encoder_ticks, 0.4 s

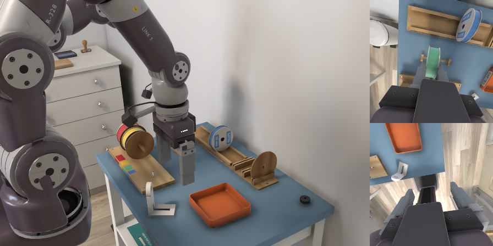R joints -10 0 22 124 0 34 10, 329 -142 243, 0 0 -100, 0 -100 0, 94. L joints 13 41 21 77 4 30 -15, 553 294 135, 18 1 -98, 1 -100 -1, 28. Torso joints 737. Base. Camera 30 -762 681, 42 80 -44, 87 -49 -5
1935,2047,2301,3457,2046,2436,2163,94,2193,2520,2292,2923,2088,2392,1876,28,737,0,0,2048

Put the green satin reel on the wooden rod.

1935,2047,2301,3458,2047,2434,2162,94,2079,2402,2358,3080,2058,2329,2011,0,737,0,0,2048
